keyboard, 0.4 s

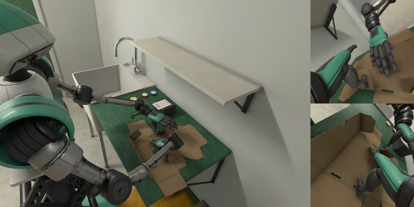R 71 811 610, 7 99 -8, -48 10 87, 96, tips 15 16 107, 28 148 91, 5 158 96, -15 144 98, -39 124 84. L 82 758 746, 46 83 -32, -68 56 48, 96, tips 16 -16 107, 27 -143 97, 4 -153 102, -17 -145 97, -38 -123 85. Base. Camera 807, 3 59 81, 100 -5 0

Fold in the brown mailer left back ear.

R> x1 L> d6 f17 s9 i2 j3
